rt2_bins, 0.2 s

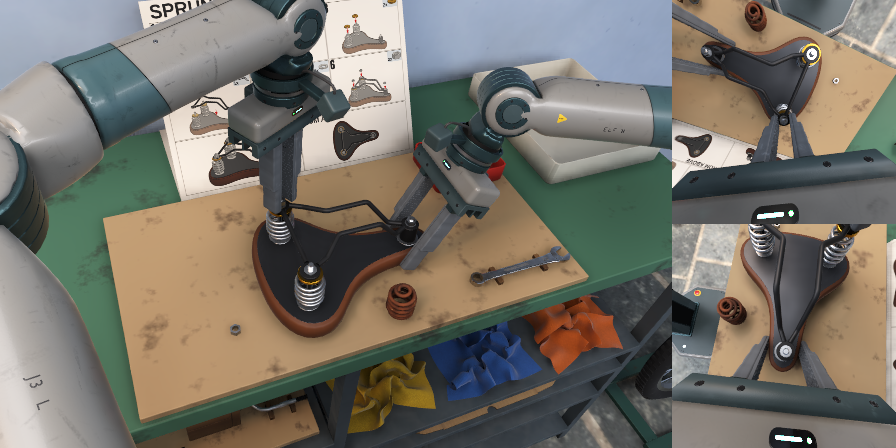R 579 -140 33, 0 42 -91, 100 -1 0, 55. L 640 28 129, 0 0 -100, -50 87 0, 20. Base. Camera 109 207 676, 61 -31 -73, -38 -92 8

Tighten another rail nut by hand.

0 128 128 128 128 128 128 166 128 128 128 127 128 210 216 128 128 128
